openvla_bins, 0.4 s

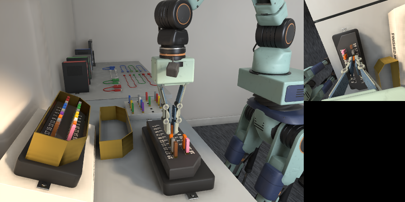R 52 66 640, 1 95 31, -98 7 -18, 7. Base. Camera 394, -1 -95 -31

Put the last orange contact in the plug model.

127 132 129 128 128 128 0 128 128 128
